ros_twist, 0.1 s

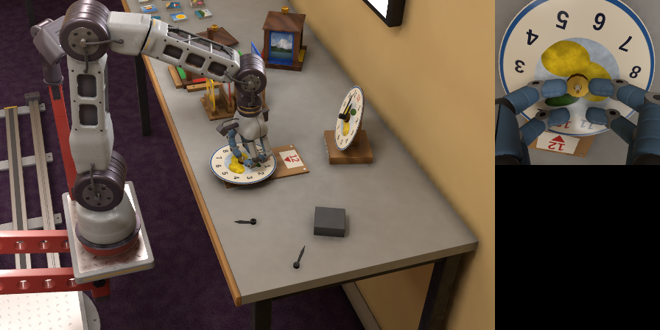R 673 -94 28, 0 1 -100, -30 95 1, 21, tips 19 -18 131, 18 19 131, -18 17 130, -18 -17 130. Camera 249 -1426 1132, 23 74 -63, 96 -29 1

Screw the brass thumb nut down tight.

twist: {linear: {x: 0.006, y: -0.032, z: -0.008}, angular: {x: -0.02, y: 0.00, z: -1.52}}
gripper: {position: 0.004}
thumb: {thumb_x: 0.000, thumb_y: 0.084, thumb_z: -0.038}
index: {index_x: 0.000, index_y: -0.111, index_z: -0.067}
middle: {middle_x: 0.000, middle_y: -0.122, middle_z: -0.070}
ring: {ring_x: 0.000, ring_y: 0.122, ring_z: -0.070}
